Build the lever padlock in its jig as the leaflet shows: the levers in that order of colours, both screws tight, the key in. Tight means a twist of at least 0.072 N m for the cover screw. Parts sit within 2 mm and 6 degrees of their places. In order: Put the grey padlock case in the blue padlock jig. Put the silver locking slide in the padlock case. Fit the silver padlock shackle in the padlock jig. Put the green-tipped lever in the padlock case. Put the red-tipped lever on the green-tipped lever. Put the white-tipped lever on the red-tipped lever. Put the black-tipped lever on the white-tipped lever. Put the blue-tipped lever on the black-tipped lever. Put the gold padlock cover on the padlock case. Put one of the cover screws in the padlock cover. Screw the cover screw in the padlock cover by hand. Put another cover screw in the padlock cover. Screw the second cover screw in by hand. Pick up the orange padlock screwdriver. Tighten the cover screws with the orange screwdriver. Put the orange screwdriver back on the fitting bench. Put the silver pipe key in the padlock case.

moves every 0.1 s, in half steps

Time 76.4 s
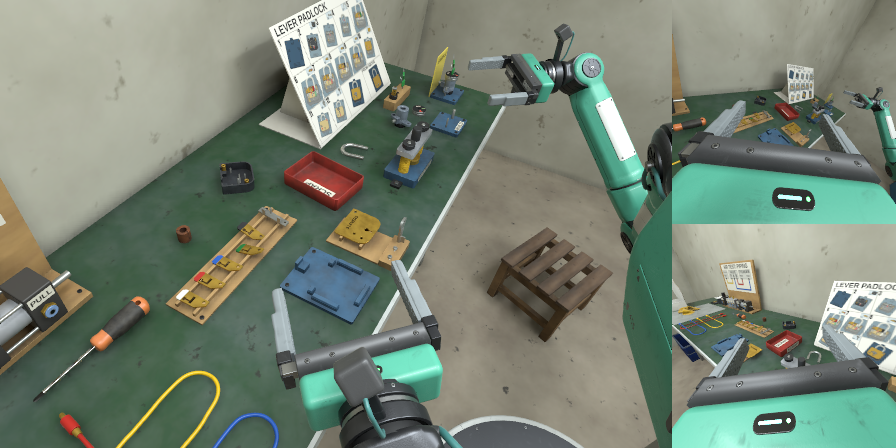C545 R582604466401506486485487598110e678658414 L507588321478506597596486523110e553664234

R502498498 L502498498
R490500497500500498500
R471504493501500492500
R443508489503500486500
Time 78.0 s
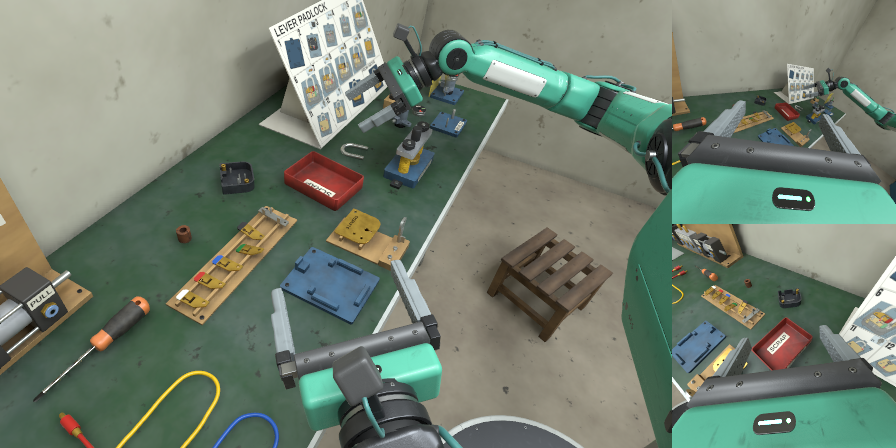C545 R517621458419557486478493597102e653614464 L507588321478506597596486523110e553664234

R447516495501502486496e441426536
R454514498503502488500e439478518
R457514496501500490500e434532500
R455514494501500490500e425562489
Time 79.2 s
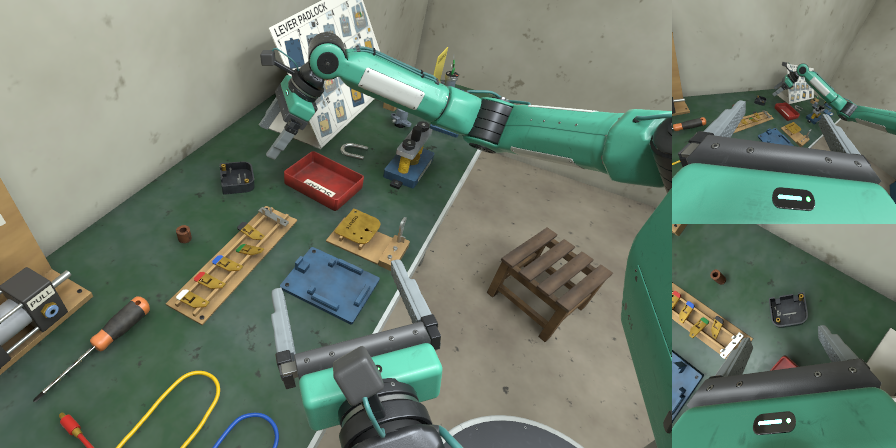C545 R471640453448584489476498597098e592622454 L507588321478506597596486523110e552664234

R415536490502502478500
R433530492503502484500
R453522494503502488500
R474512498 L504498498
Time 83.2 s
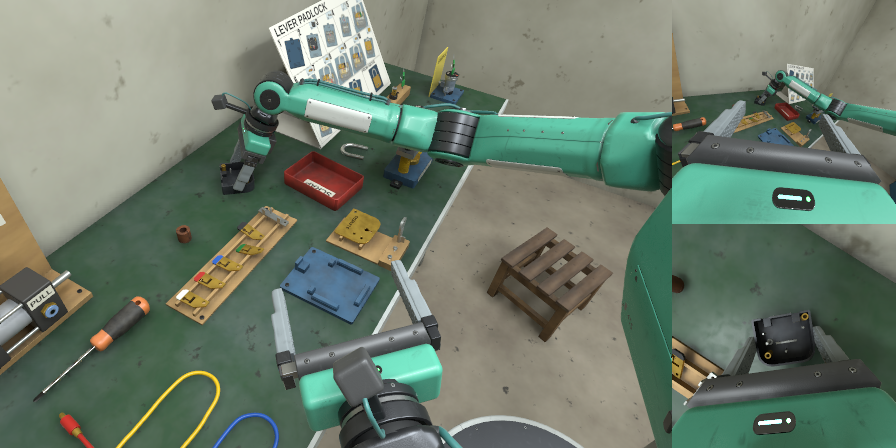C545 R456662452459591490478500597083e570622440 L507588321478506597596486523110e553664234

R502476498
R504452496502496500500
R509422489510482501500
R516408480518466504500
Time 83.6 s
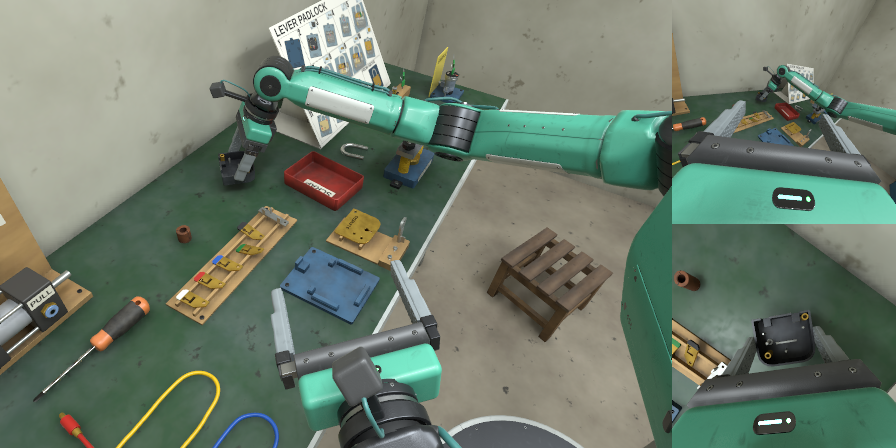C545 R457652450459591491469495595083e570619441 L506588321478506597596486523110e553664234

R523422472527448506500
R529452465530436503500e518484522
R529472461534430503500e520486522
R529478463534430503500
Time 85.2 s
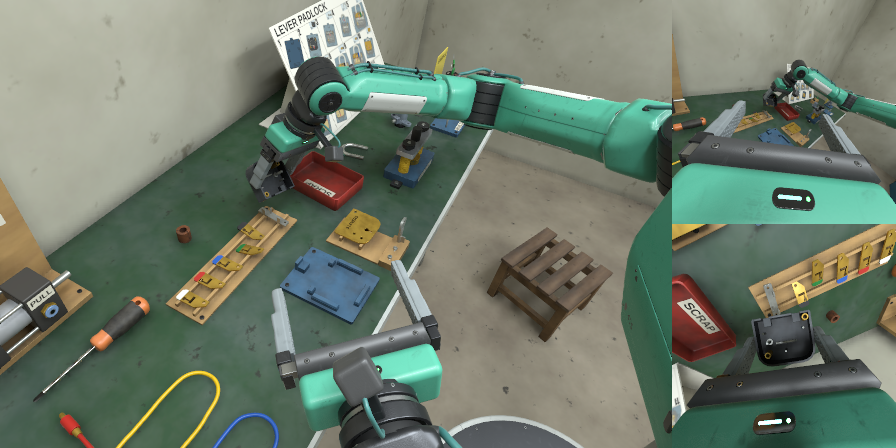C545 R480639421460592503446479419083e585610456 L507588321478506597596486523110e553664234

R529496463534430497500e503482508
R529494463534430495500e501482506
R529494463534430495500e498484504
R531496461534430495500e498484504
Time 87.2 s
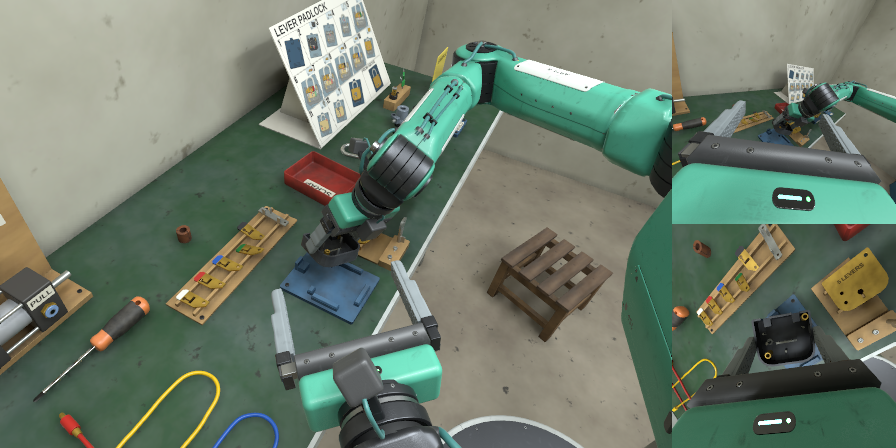C545 R509643384462591518578520560083e577595455 L507588321478506597596486523110e553664234

R529524463533432485500e472488484
R527536465529436485500e474494482
R520542476519458490500e483504488
R513544487510478495500e491514491
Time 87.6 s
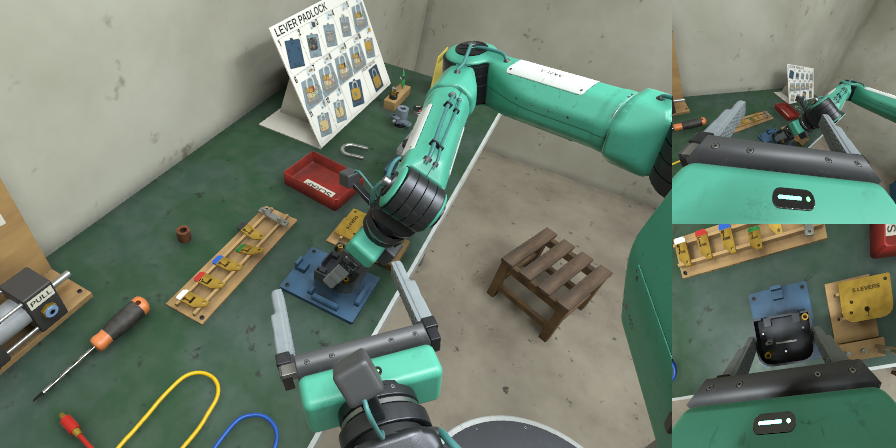C545 R514652378463591520550501586083e572594452 L507588320478506597596486523110e553664234

R506532495504492498500e498516496
R504516498
R502504500
hold
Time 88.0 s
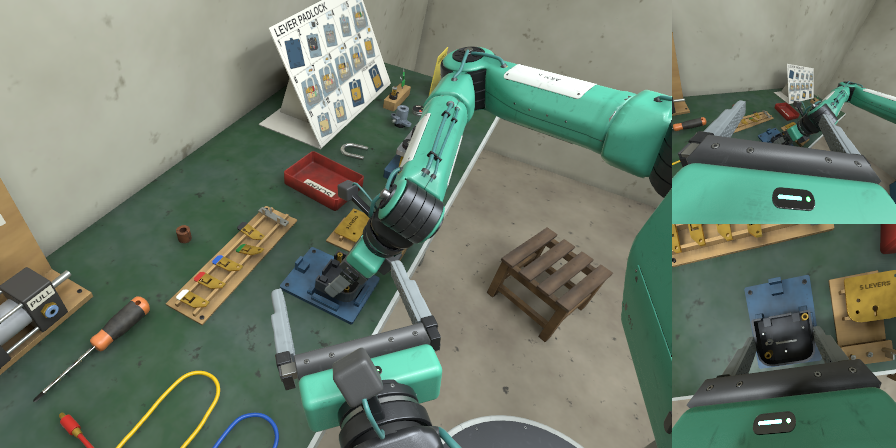C545 R514656378463591520549500587083e572596452 L507588321478506597596486523110e553664234

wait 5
R502498498
R502500498
R500502498
R500502498
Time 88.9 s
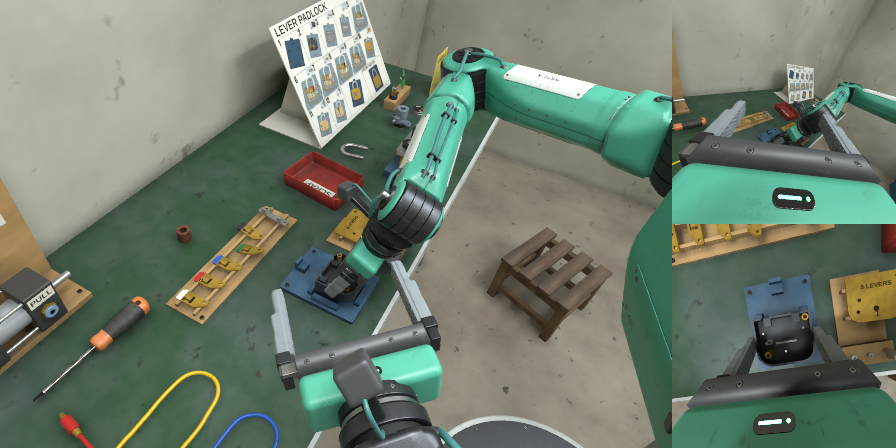C545 R514656378463591520549500587083e572597451 L507588321478506597596486523110e553664234

hold
hold
R502500500
R502504500
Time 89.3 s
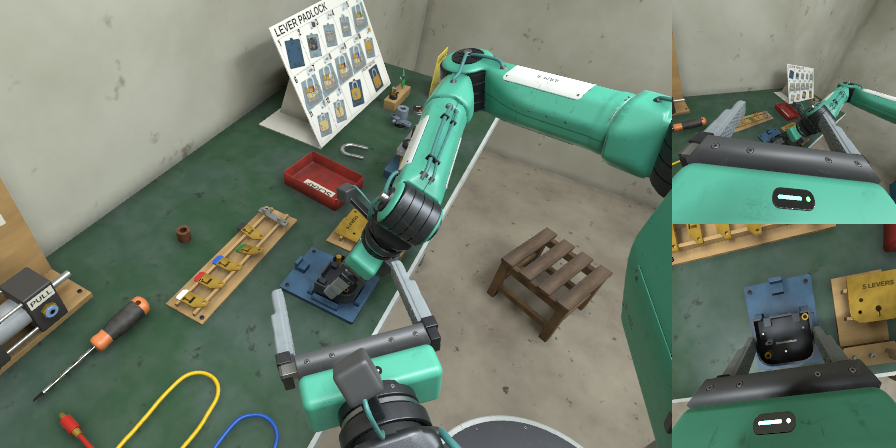C545 R514657378463591520549500587083e572597451 L507588321478506597596486523110e553664234

R502506500
R502504498
R502504498500498502500
R502506498
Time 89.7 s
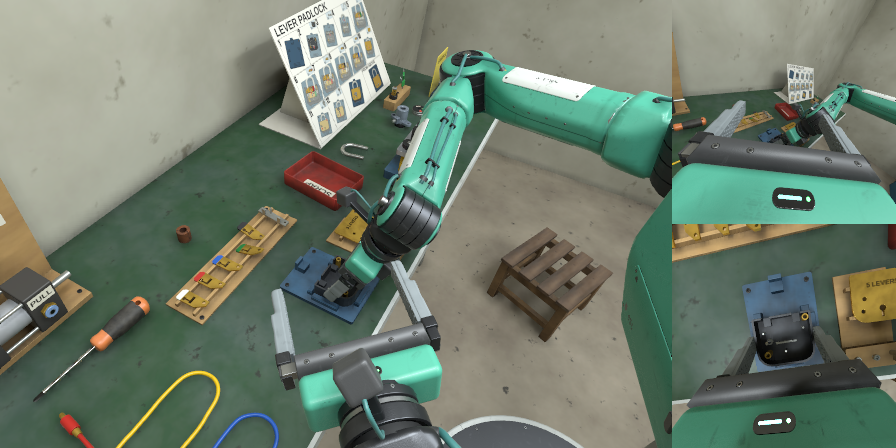C545 R514659378463591520548500588083e572598451 L507588321478506597596486523110e553664234

R502506500
R502506500
hold
R502496498
hold
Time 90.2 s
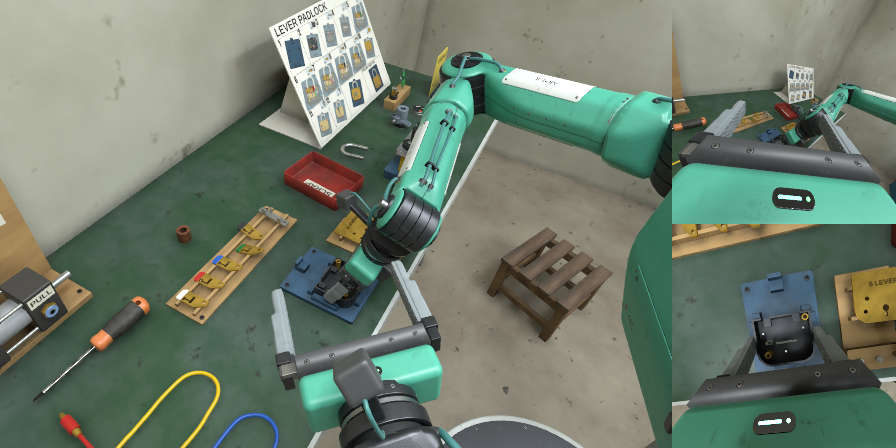C545 R514660378463591520548500588083e572599451 L507588321478506597596486523110e553664234

hold
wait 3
R502498500500500500510
hold
hold
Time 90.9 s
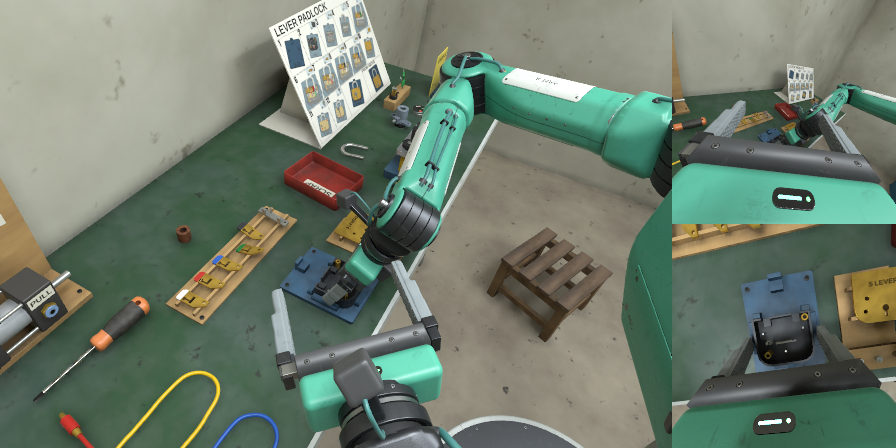C545 R514660378463591520548501588093e572599451 L507588321478506597596486523110e553664234

hold
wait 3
Re488468497
Re479444494
Re477434492
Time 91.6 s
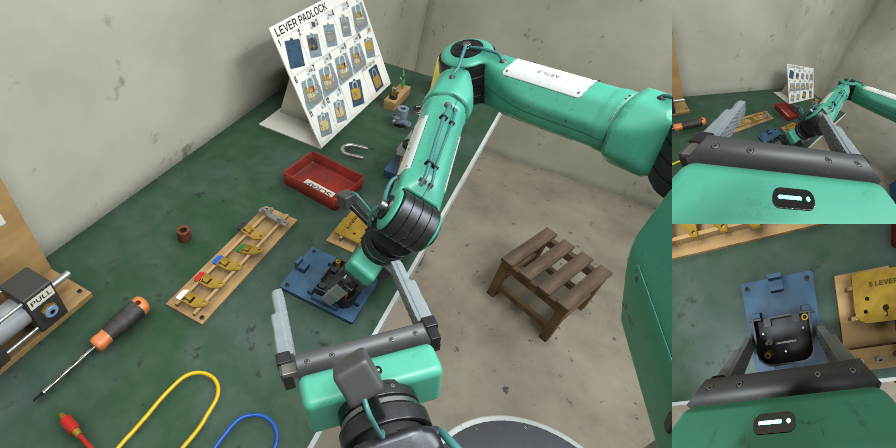C545 R514660378463591520548500588093e570593451 L507588321478506597596486523110e552664234

Re479436490
Re479434488
Re478436482
Re480440482
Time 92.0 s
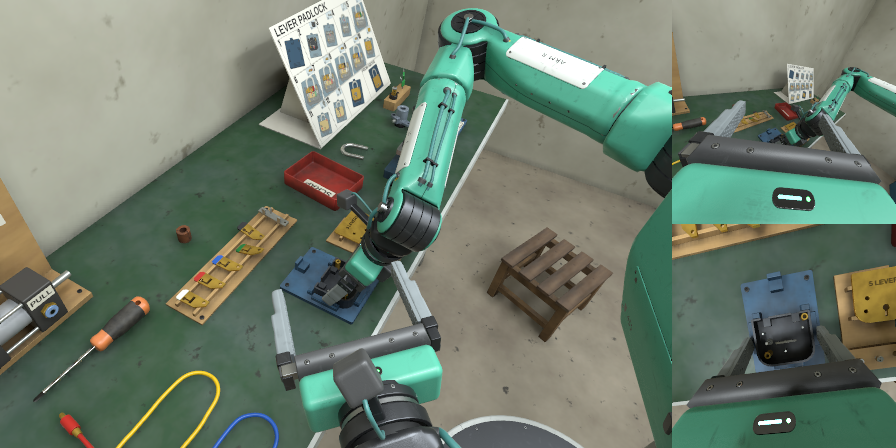C545 R514660378463591520548500588093e566579449 L507588321478506597596486523110e552664234

Re484454483
R502498500
hold
hold
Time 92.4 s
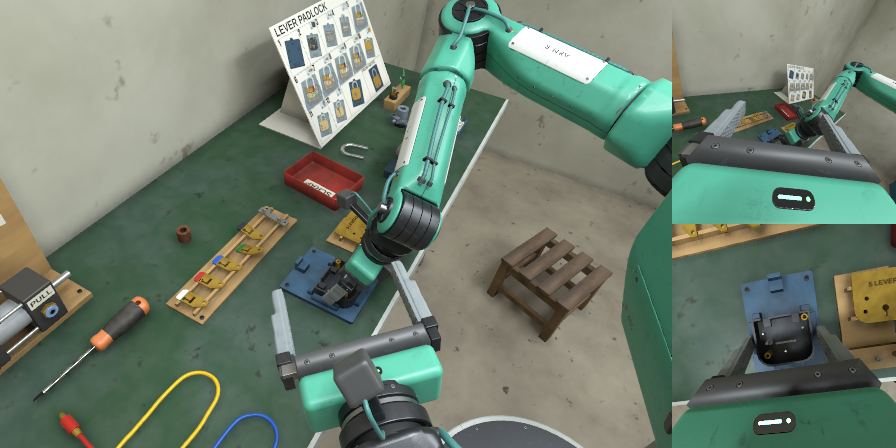C545 R514660378463591520548500588093e564573447 L507588321478506597596486523110e552664234

hold
R502480500
R498460504
R480450526500502500500
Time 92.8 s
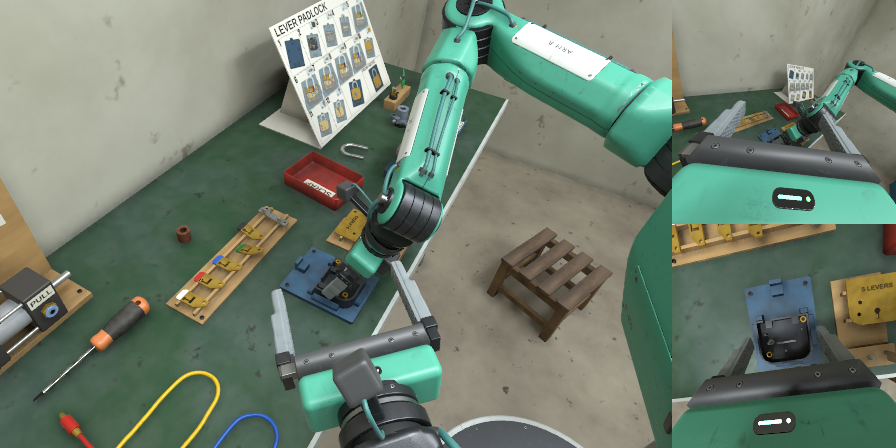C545 R513655379463591520548501588093e565571448 L507588320478506597596486523110e552664234

R462454550500504500472
R446466569500506500500
R439478578500508500460
R437488582502508500464
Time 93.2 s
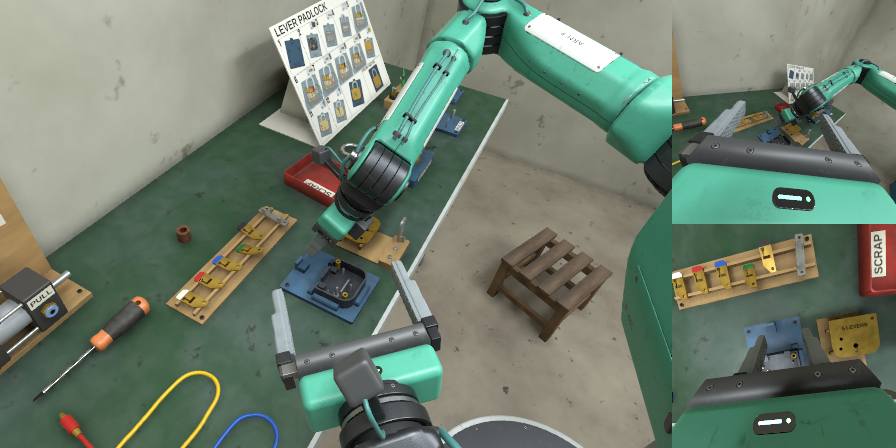C545 R501649393464591522552500585042e572568452 L507588321478506597596486523110e552664234

R437494582502506500463e513498509
R437500582500506500500e506498503
R437504582500506500500e502504502
R439508580502506502500
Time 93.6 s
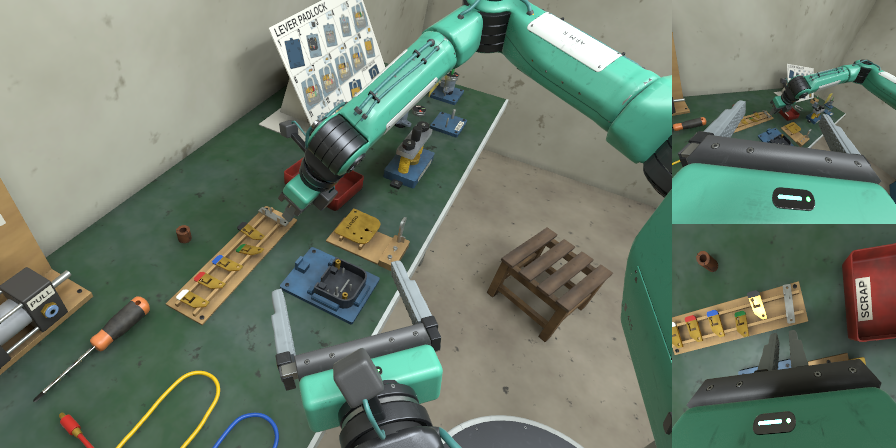C545 R487650411466591523556500583015e574568454 L507588321478506597596486523110e552664234

R445510573502506502500
R457512556
R473512535500502500500
R487512515
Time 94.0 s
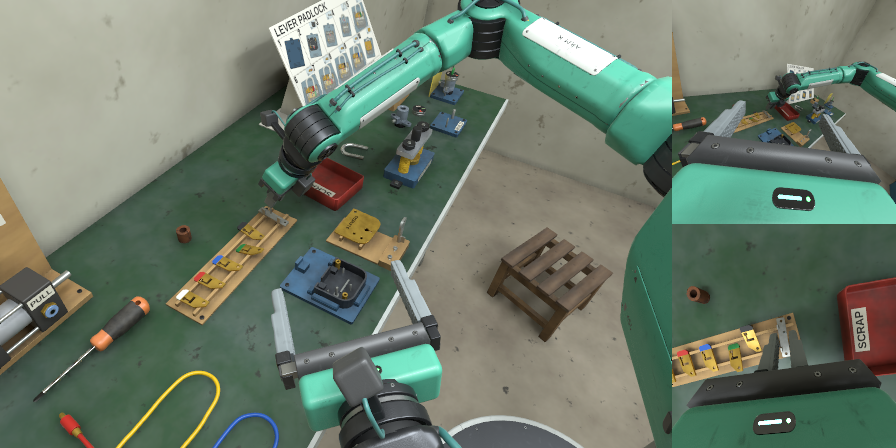C545 R479653421466591524558500581015e573570454 L507588321478506597596486523110e552664234

R496510504
hold
hold
R502498498
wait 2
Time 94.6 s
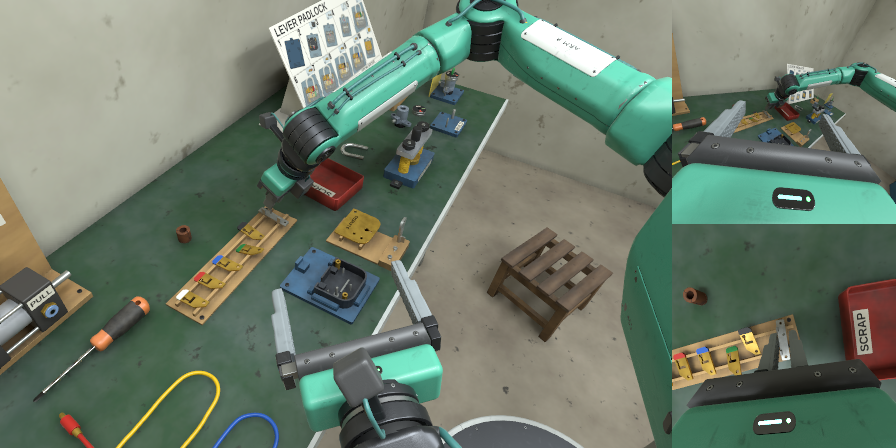C545 R479654422466591525558500581015e573571453 L507588321478506597596486523110e552664234

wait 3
R502508498
R502520496500500502500
R502526496
R502522498
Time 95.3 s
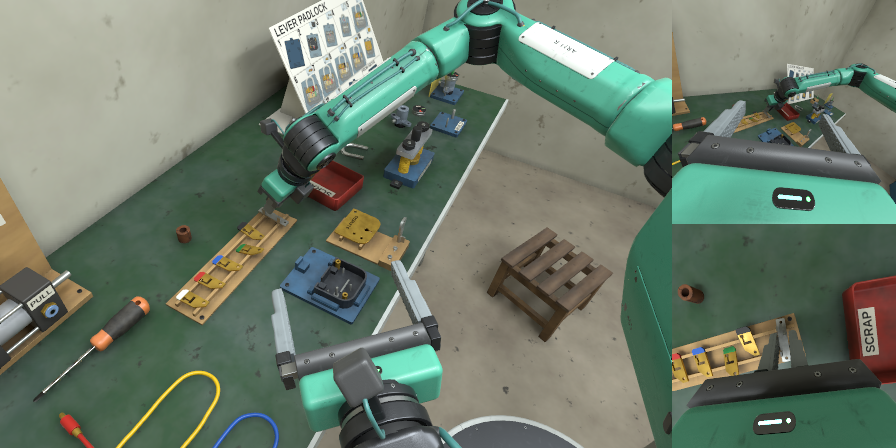C545 R479658421465591525558500582015e572573453 L507588321478506597596486523110e552664234

R502516500
R502508500
hold
R502500498
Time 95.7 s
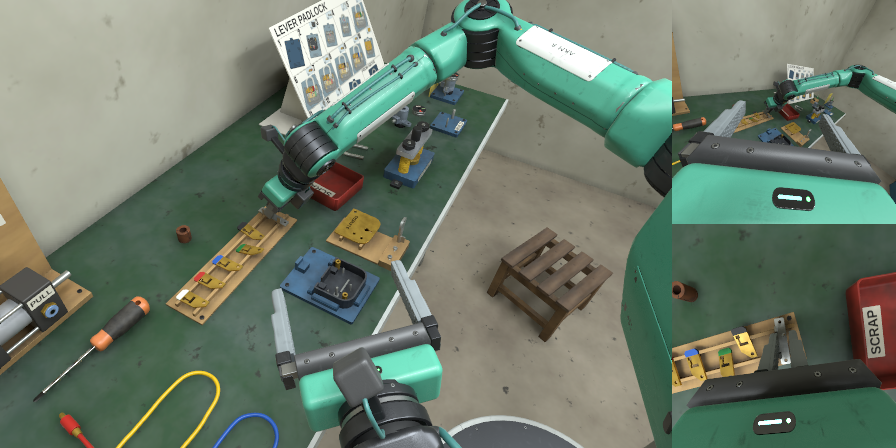C545 R479660421465591525558500581015e572575453 L507588321478506597596486523110e552664234

R502498498500500500484
hold
hold
hold
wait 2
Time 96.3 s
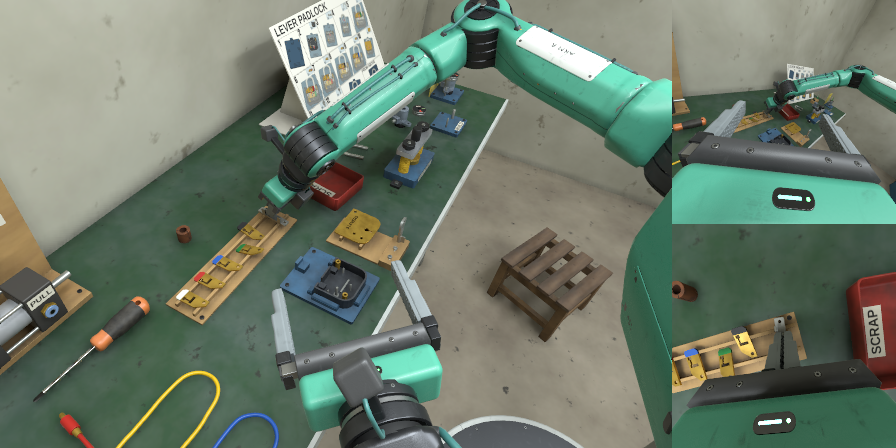C545 R479660421465591524558500581002e572575453 L507588321478506597596486523110e552664234

R502476498
R505456493500506500500e500476498
R522442474494526497500
R541446448489548495500
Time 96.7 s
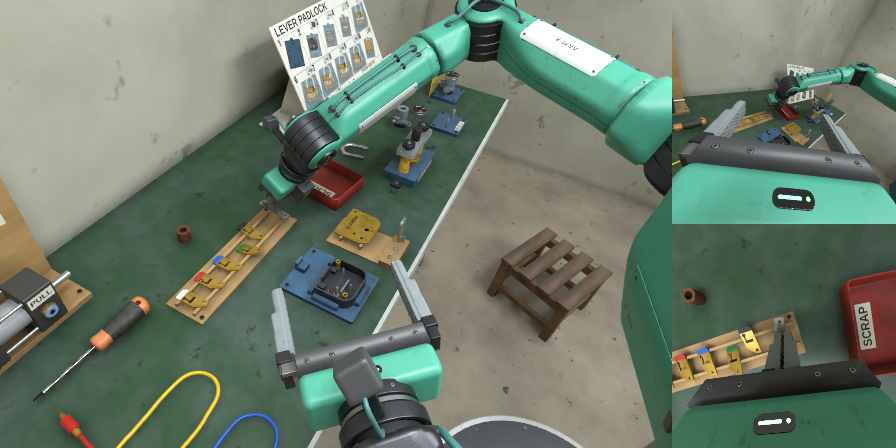C545 R480653419468591525564501577002e572571453 L507588321478506597596486523110e553664234

R554460431489566493500
R563478422491576491500e461488467
R565490420493582493500e454494462
R565496420497580494500e454498460
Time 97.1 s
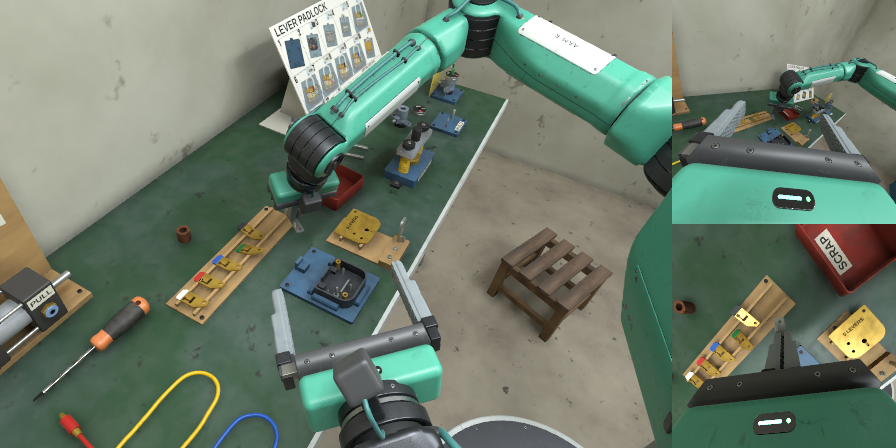C545 R492648405487594530594501535002e566568448 L507588321478506597596486523110e552664234

R565500420504580496500e452504456
R565504420508580495500e449506450
R565508422510578497500
R561512426514574497500
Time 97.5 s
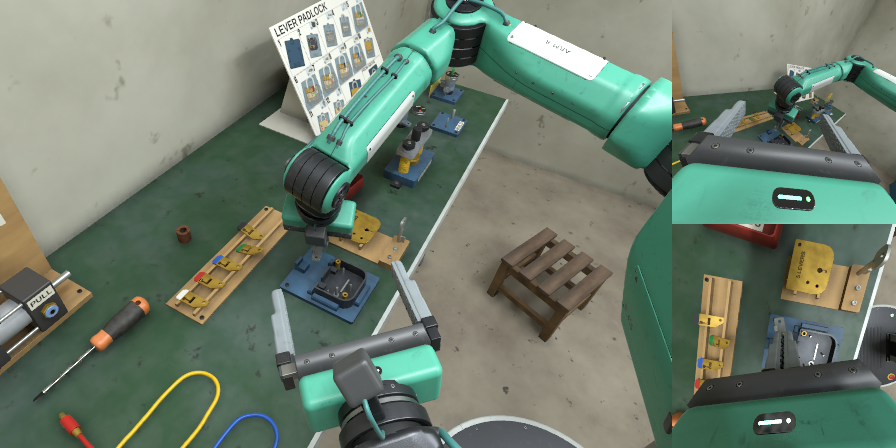C545 R506649388509593535598499479002e556569438 L507588320478506597596486523110e552664234

R547522443512556499500
R529530463508534499500
R517528484504516500500
R506516495
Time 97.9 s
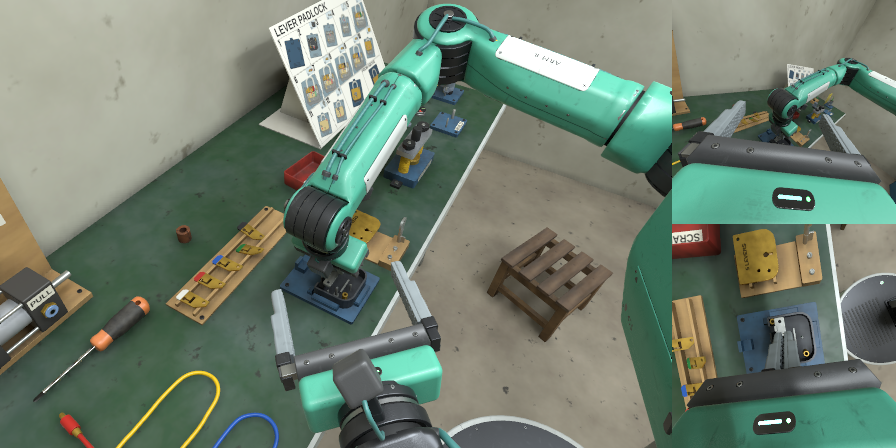C545 R513654380521590537587500452002e551573432 L507588320478506597596486523110e552664234

R502506500
hold
hold
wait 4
R502504498
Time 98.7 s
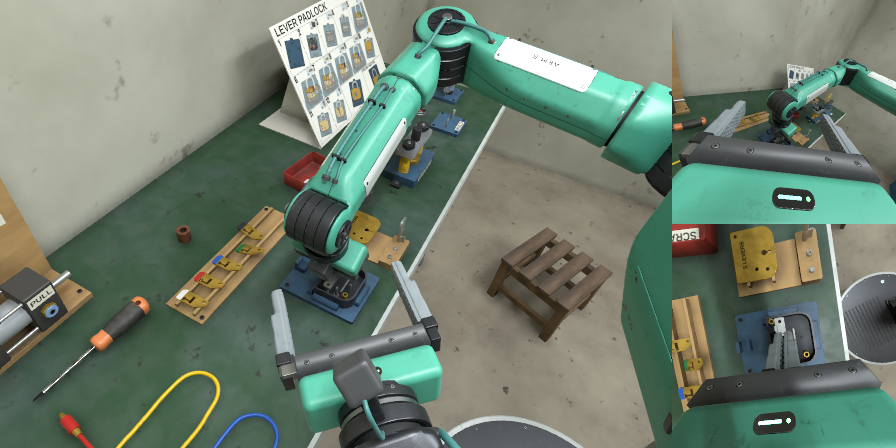C545 R513655380521590537587500452002e551574432 L507588320478506597596486523110e552664234

R502508498
R502508498
R502506498500498500500
R502502500
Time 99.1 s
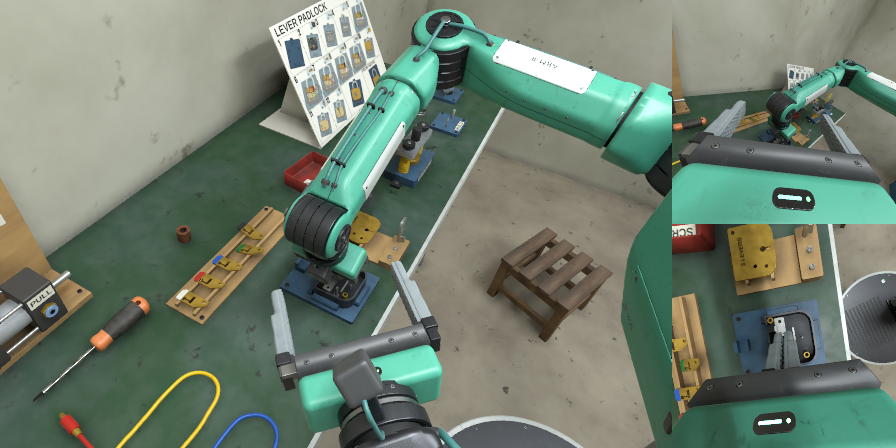C545 R513657380521590537588500452002e550575432 L507588320478506597596486523110e552664234

hold
hold
hold
R502500500
R502504500
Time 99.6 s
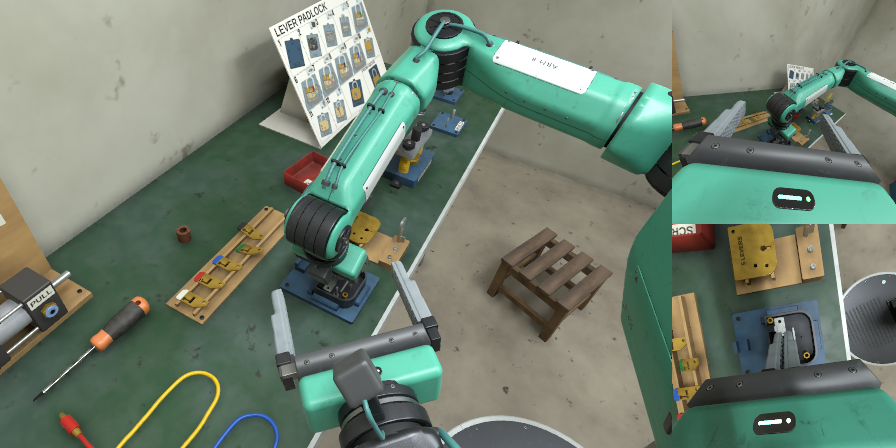C545 R513658380520590537588500452002e550575432 L507588320478506597596486523110e552664234

R502508500e495504494
R502510498e495504494
R502510498e495504494
R502510500
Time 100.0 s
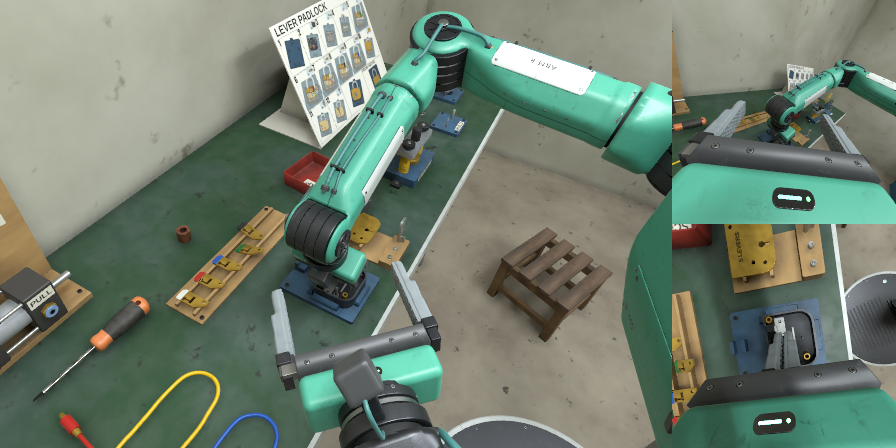C545 R513660379520590537588500452002e550576431 L507588320478506597596486523110e553664234

R500508500
R502508500
R502506500
hold
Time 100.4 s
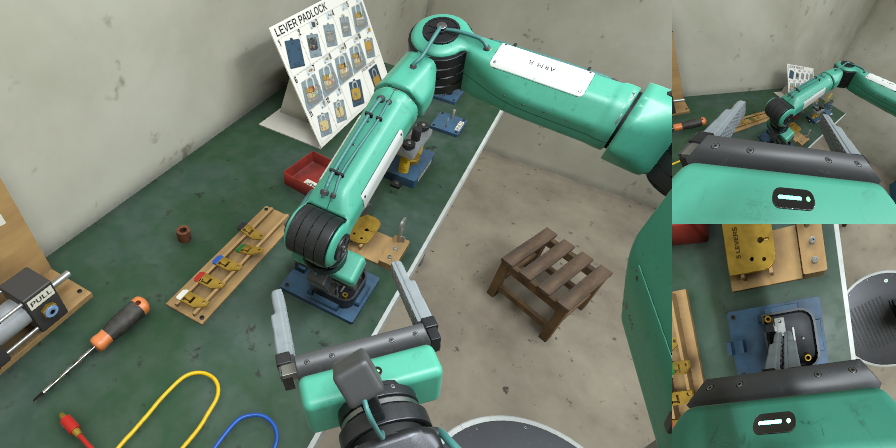C545 R513661380520590538588500452002e550577431 L507588320478506597596486523110e553664234

R502498500
hold
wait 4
R502498500500500500510
hold
